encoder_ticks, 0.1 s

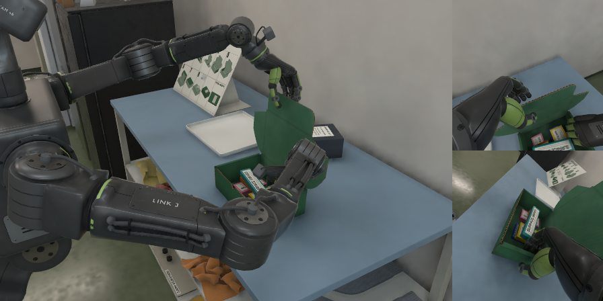R joints 74 35 -78 73 103 -62 -49, 554 -119 817, 0 0 -100, 19 98 0, 32, tips 15 23 124, 21 70 125, 4 70 125, -12 70 122, -27 73 109. L joints 95 14 -74 56 77 -70 50, 665 16 1033, -8 -38 -92, -100 1 9, 35, tips 15 -22 125, 21 -72 126, 4 -73 125, -12 -73 121, -27 -76 109. Torso joints 343. Base. Camera 70 -802 1437, 39 79 -48, 89 -46 -3
2886,2443,1159,2879,3226,1341,1486,32,15,23,124,21,70,125,4,70,125,-12,70,122,-27,73,109,3133,2208,1202,2686,2922,1255,2619,35,15,-22,125,21,-72,126,4,-73,125,-12,-73,121,-27,-76,109,343,0,0,2048

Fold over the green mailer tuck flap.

2886,2443,1159,2879,3226,1341,1487,24,15,27,124,21,64,125,4,65,125,-12,65,121,-27,68,109,3133,2208,1202,2686,2922,1255,2619,27,15,-26,125,21,-66,126,4,-69,125,-12,-68,121,-27,-72,109,343,0,0,2048
